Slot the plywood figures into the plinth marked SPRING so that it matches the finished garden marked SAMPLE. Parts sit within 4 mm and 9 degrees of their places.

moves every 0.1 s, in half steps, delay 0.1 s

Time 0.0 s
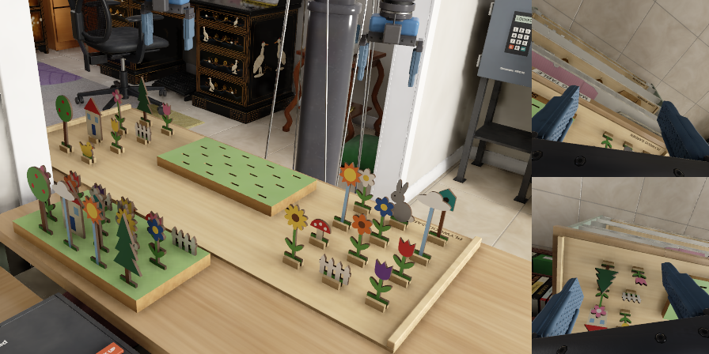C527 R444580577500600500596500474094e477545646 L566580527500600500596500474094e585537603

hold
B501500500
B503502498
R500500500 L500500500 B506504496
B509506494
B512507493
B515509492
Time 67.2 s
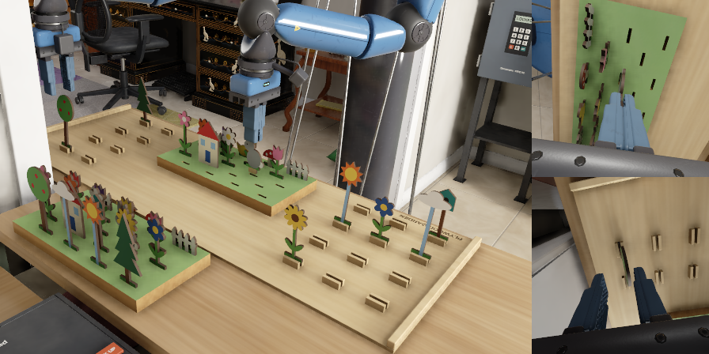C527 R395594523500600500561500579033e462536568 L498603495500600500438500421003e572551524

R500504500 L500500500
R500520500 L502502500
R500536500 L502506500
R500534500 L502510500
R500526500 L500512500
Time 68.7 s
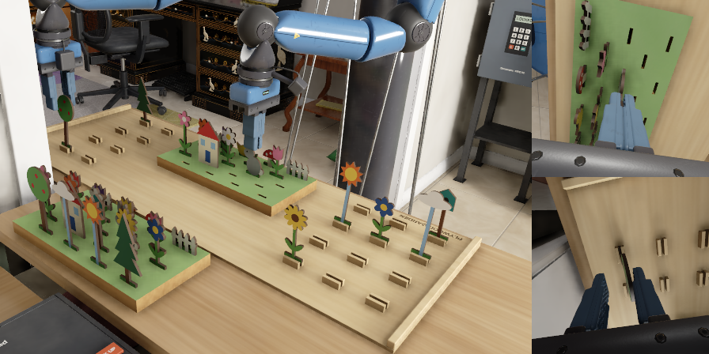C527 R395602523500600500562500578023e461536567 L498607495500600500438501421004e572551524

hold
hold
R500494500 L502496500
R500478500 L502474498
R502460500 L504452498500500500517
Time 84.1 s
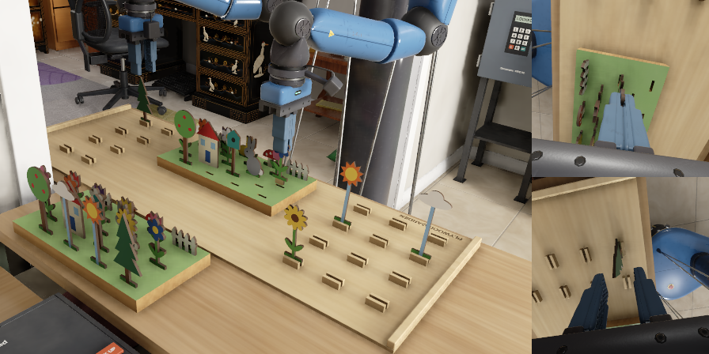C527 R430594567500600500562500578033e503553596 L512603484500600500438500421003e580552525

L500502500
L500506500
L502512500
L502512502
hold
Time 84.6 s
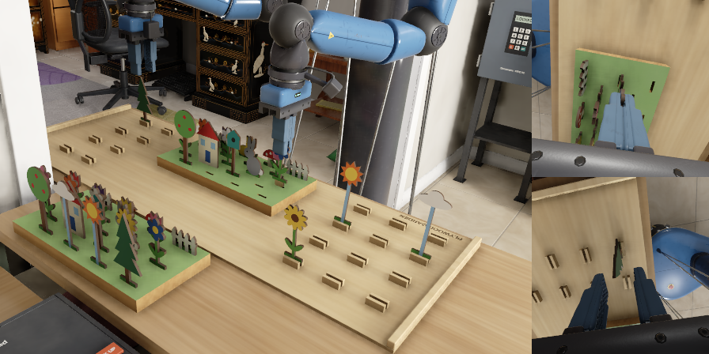C527 R430594567500600500562500578033e503553596 L512604484500600500438500421003e580552525

L500502500
hold
hold
L500506500500496500500
L500510500500492500510
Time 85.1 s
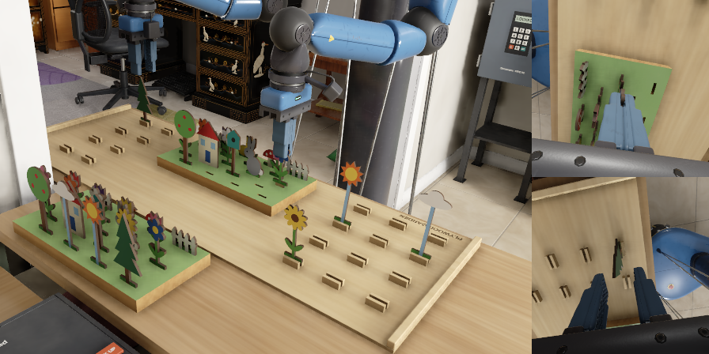C527 R430594567500600500562500578033e503553596 L512605484500600500438500421003e580552525

L500508500500492500509
hold
hold
L500496500
L500474500
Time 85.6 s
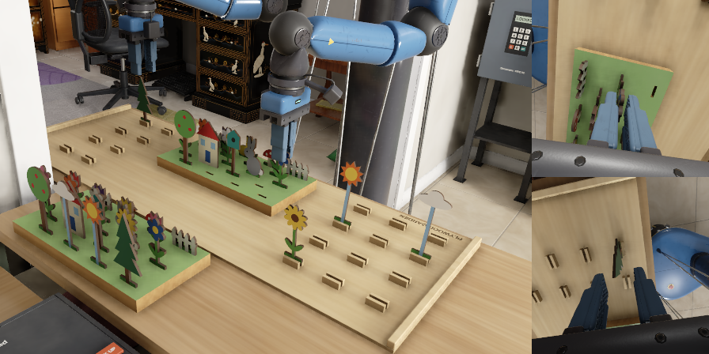C527 R430594567500600500562500578033e503553596 L512607484500600500442500418012e580552525

L502452498500500500518
L502450480500502500500
L504460460
L506470436500502500500
L505478416500502500500
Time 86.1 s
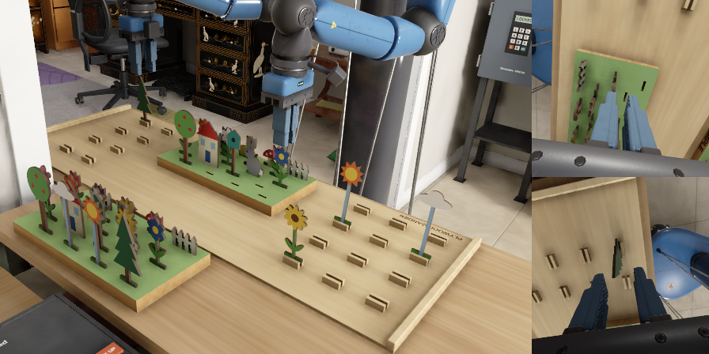C527 R430594568500600500562500578033e503553596 L513597479500600500441500419012e578552523

L507484402500502500500
L509492396500502500500
L509498392
L509502392498502500500
L507504396
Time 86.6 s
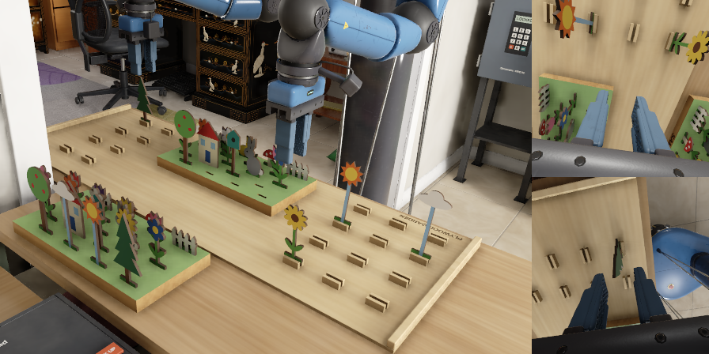C527 R430594567500600500562500578033e503553596 L515594453500600501440500420030e570547509

L507508406500502500500
L505510422
L504512440498502500500
L502512466
L502512490
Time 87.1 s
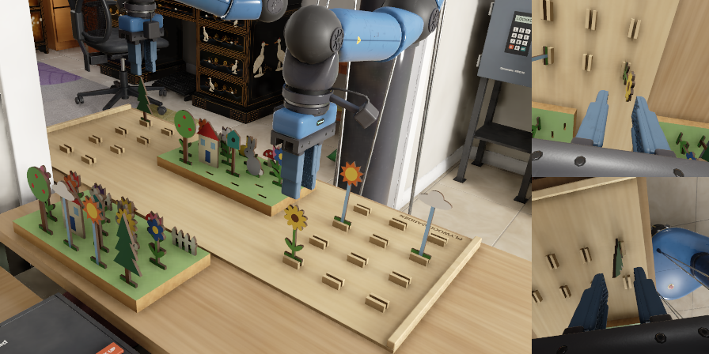C527 R430594567500600500562500578033e503553596 L517596429500600501438501421030e564539493

hold
hold
hold
hold
L500520500
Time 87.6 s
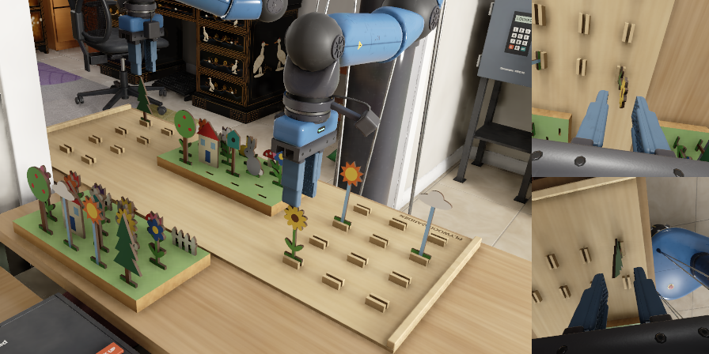C527 R430594567500600500562500578033e503553596 L517598428500600500438500421030e564539492

L500538500
L500536500
L500524500
L500512502
hold
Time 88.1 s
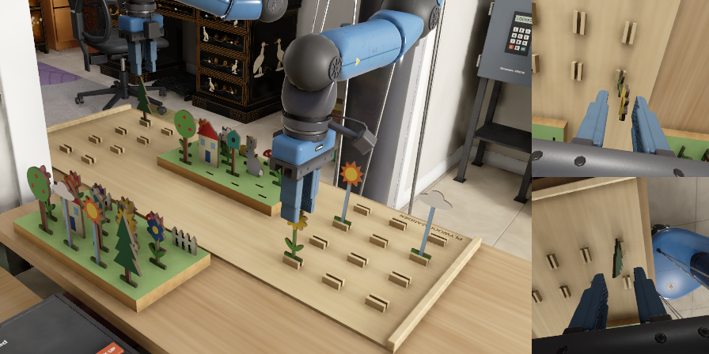C527 R430594567500600500562500578033e503553596 L517605427500600500438500421030e563539492

hold
L502500500500500500470
hold
L500500500
hold
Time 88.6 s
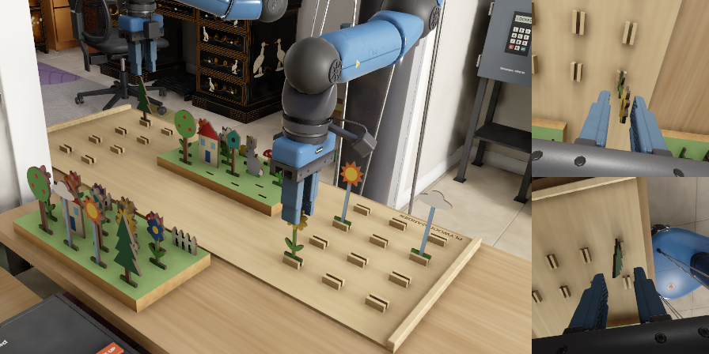C527 R430594567500600500562500578033e503553596 L517606428500600500438500421020e563539492

hold
hold
L500496500
L500478500
L500460504
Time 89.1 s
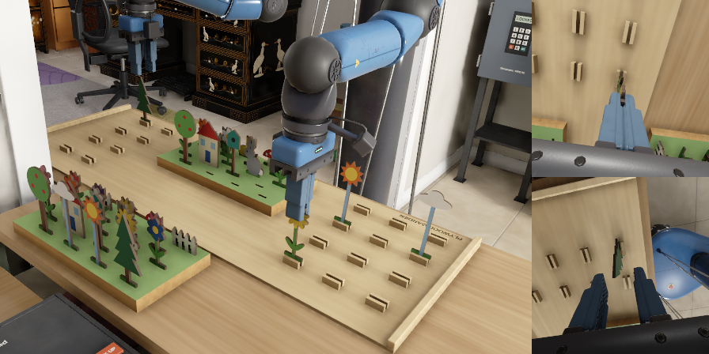C527 R430594567500600500562500578033e503553596 L517605428500600500438500421003e563539492

L494456524
L488462546
L482472568
L477478586
L475484598
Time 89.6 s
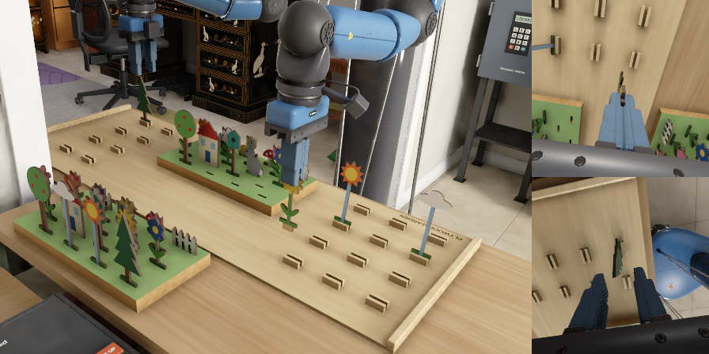C527 R430594567500600500562500578033e503553596 L514595439500600500438500421003e565542499

L473490602
L471496604
L471500604
L475506598
L477510590
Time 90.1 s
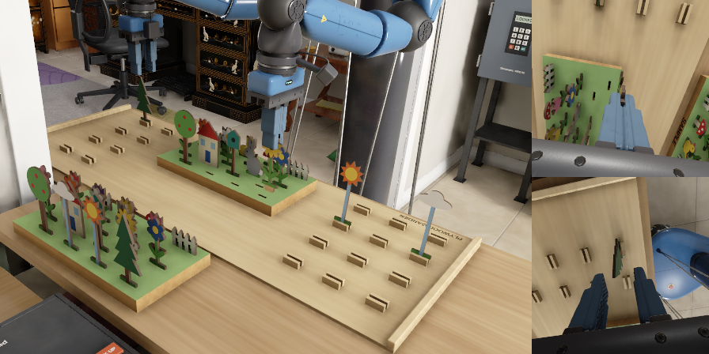C527 R430594567500600500562500578033e503553596 L506593467500600499438500421003e569548514

L481514574
L484516556
L490518530
L498520510
L502514500
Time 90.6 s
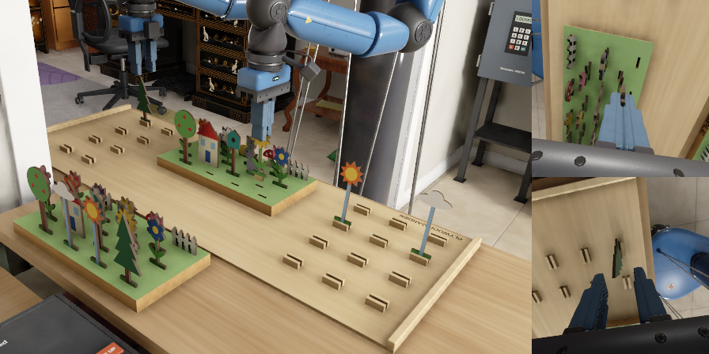C527 R430594567500600500562500578033e503553596 L502597483500600500438500421003e571550521

hold
hold
hold
L500502502
L500506502
L500510500
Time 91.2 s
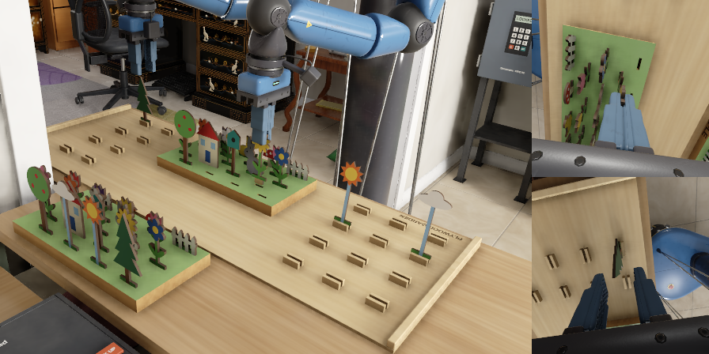C527 R430594567500600500562500578033e503553596 L502599483500600500438500421003e572550521

L500512500
hold
L500502500
hold
hold
L502506500500496500500
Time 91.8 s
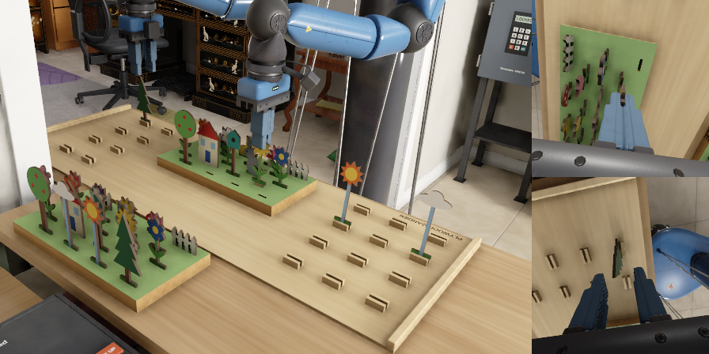C527 R430594567500600500562500578033e503553596 L502601483500600500438500421003e572550521

L502510500500490500510
L500508500500492500509
hold
hold
hold
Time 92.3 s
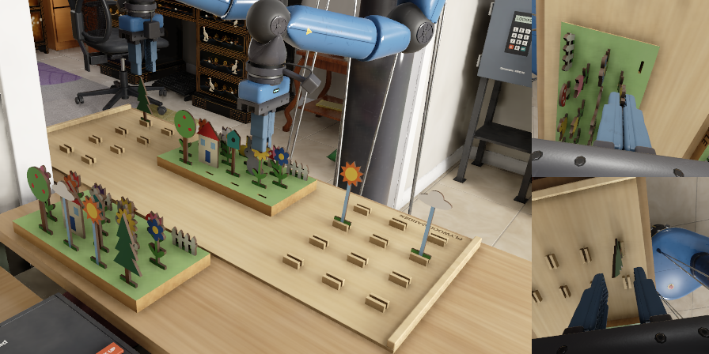C527 R430594567500600500562500578033e503553596 L502603483500600500442500419012e572550521

hold
L500494500
L500474500
L504454498500500500521
L518452488500502500500
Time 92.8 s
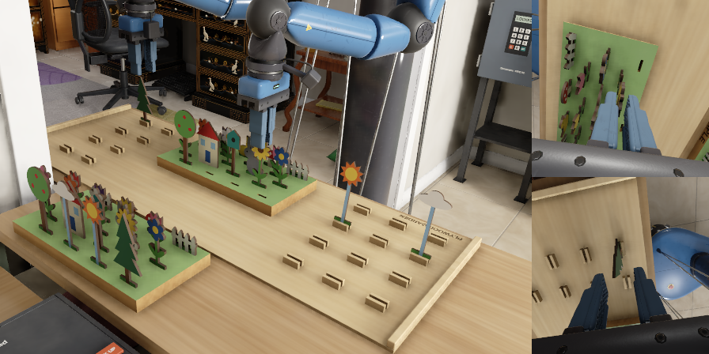C527 R430594567500600500562500578033e503553596 L502599483500600500442500418012e572550521

L536460476
L556472464500502500500
L572480451500502500500
L584490445500502498500
L588496441500502498500
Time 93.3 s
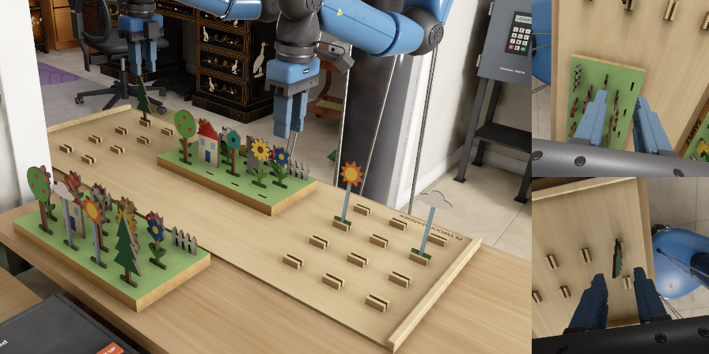C527 R430594567500600500562500578033e503553596 L516590473499600500441500420033e577551521

L586502441500504498500
L580504443
L570508454500502500500
L556512464
L530514478498502498500
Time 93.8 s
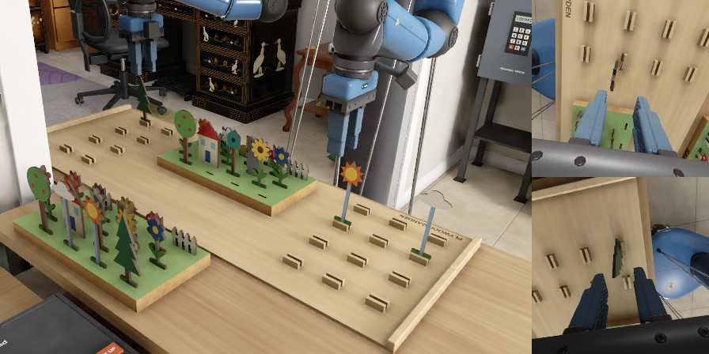C527 R430594567500600500562500578033e503553596 L538591459499600501439500421033e583552521

L510512492
L500506500
hold
hold
hold
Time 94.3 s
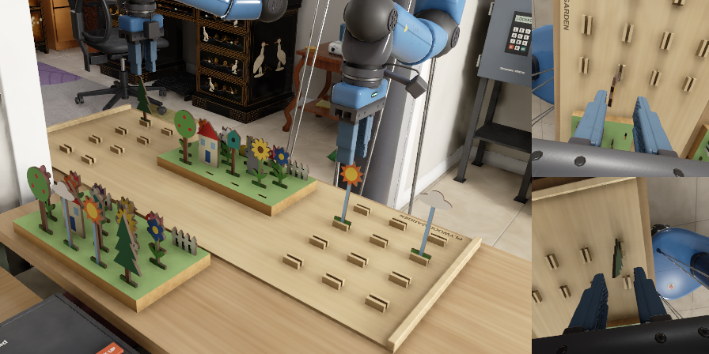C527 R430594567500600500562500578033e503553596 L540594457500600500438500422033e584552521

L500518500
L500536500
L502536502
L500526502
L500514500
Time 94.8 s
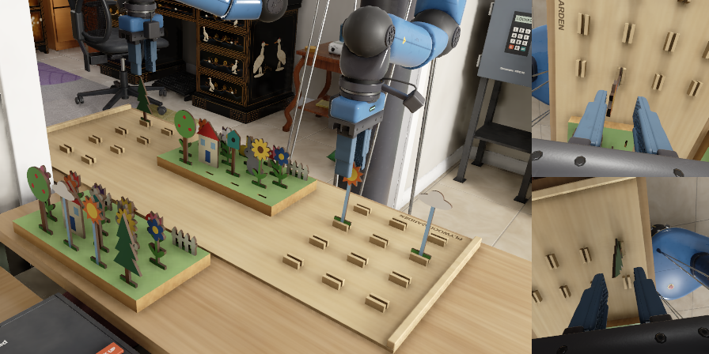C527 R430594567500600500562500578033e503553596 L540600457500600500438500422033e585552522

hold
hold
L500500500500500500467
hold
hold
hold
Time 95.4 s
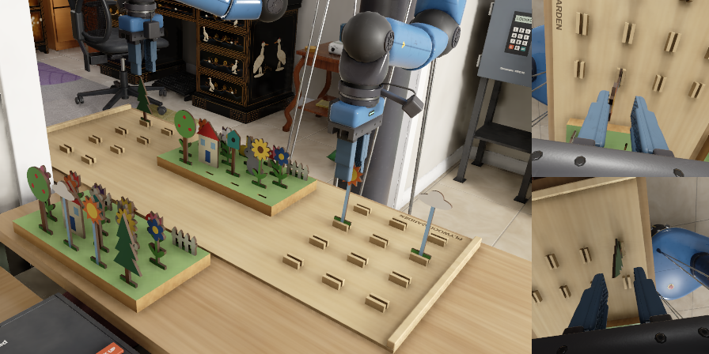C527 R430594567500600500562500578033e503553596 L540601457500600500438500422021e585552522

hold
hold
L500496500
L500478500
L498460502
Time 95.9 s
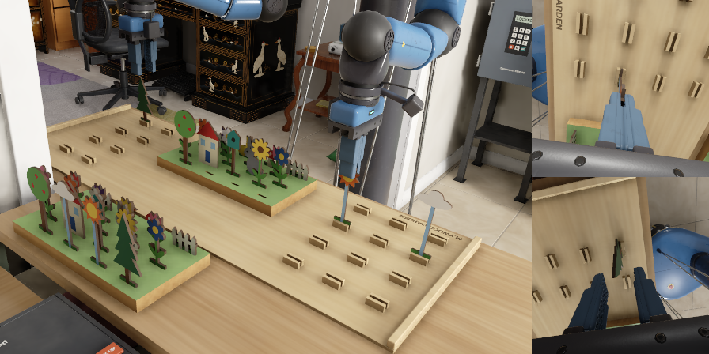C527 R430594567500600500562500578033e503553596 L540600457500600500438500422003e585552522

L478456510
L454462518
L434472526
L420478533
L410484541
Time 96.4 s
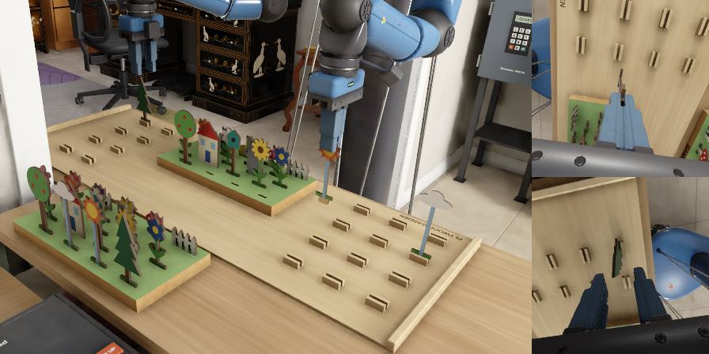C527 R430594567500600500562500578033e503553596 L529591462501600500438500422003e581552520

L404490545
L402494547
L404500549
L412504551
L424508549
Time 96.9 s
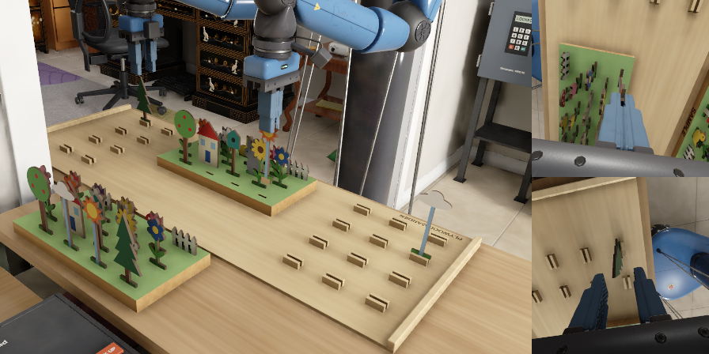C527 R430594567500600500562500578033e503553596 L503589474501600500438500422003e569549517

L438512542
L454516534
L476518518
L494520506
hold
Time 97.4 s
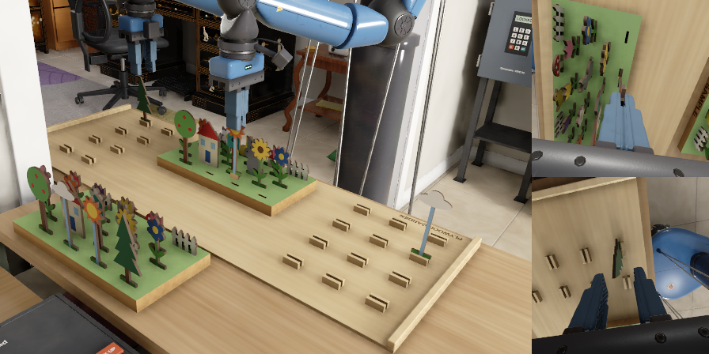C527 R430594567500600500562500578033e503553596 L490593483501600500438500422003e561546517

hold
L502500498
hold
R500504500 L500500500
R500522500 L500502502
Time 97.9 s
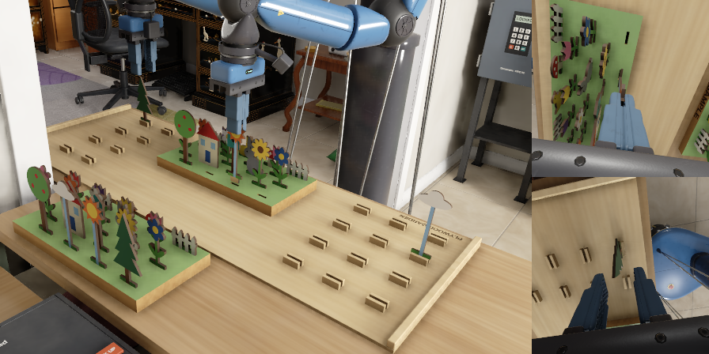C527 R430594567500600500562500578033e503553596 L490594483500600500438500422003e561547517

R500540500 L500506502
R500540500 L502512500
R500528502 L502512500
R500514500 L500508500
L500502500
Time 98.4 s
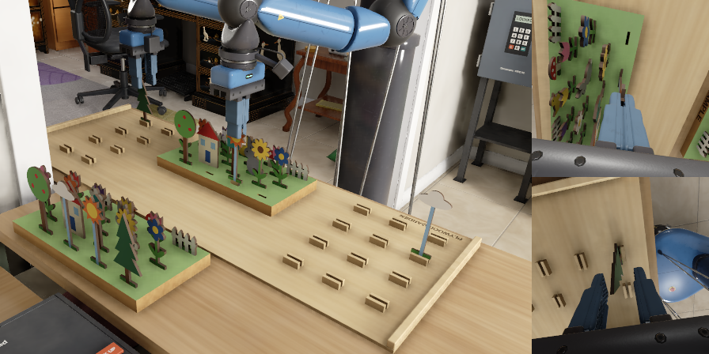C527 R430602568500600500562500578033e504553596 L490597483500600500438500422003e562547518

hold
hold
L500506500500494502500
R500498502500500500467 L500510500500490502510
L500508500500494500509
R500500500
